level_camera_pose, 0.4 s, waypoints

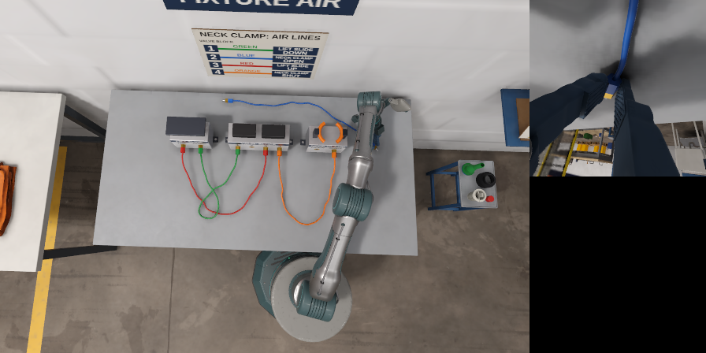R 464 1291 361, 35 86 -36, 75 -3 66, 14. Base. Camera 1310, 0 99 17, 100 0 0
R616823340535586464575497566014 B500500500

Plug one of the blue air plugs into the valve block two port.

R621783342554579473548497588000
